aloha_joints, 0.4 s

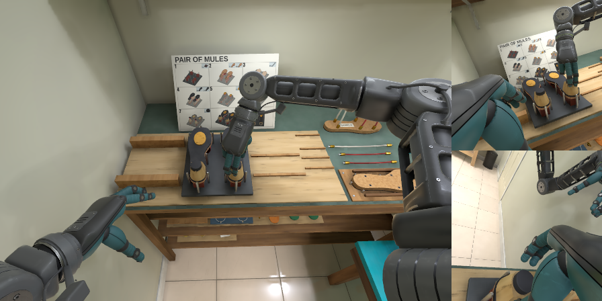R joints 110 75 -117 99 133 -79 -90, 442 -348 1021, 0 4 -100, -25 97 4, 58, tips 14 11 124, 26 83 126, 8 85 125, -10 41 59. L joints 36 7 -28 120 50 -93 20, 437 -51 1107, -14 -39 -91, -70 69 -18, 96, tips 15 12 123, 21 -106 124, 4 -106 125, -13 -107 122. Torso joints 362. Head -46 50. Camera 213 -56 1522, 44 -46 -77, -72 -69 0
[0.628, 0.126, -0.493, 2.098, 0.872, -1.622, 0.342, 1.00, 0.015, 0.012, 0.123, 0.021, -0.106, 0.124, 0.004, -0.106, 0.125, -0.013, -0.107, 0.122, 1.921, 1.308, -2.042, 1.720, 2.330, -1.372, -1.562, 0.61, 0.014, 0.011, 0.124, 0.026, 0.083, 0.126, 0.008, 0.085, 0.125, -0.010, 0.041, 0.059, 0.362, -0.810, 0.877]

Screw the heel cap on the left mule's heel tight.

[0.627, 0.126, -0.494, 2.099, 0.872, -1.623, 0.342, 1.00, 0.015, 0.012, 0.123, 0.021, -0.106, 0.124, 0.004, -0.106, 0.125, -0.013, -0.107, 0.122, 2.060, 1.406, -2.061, 1.796, 2.265, -1.341, -1.391, 1.00, 0.015, -0.012, 0.123, 0.024, 0.106, 0.125, 0.007, 0.107, 0.125, -0.010, 0.040, 0.066, 0.362, -0.808, 0.878]
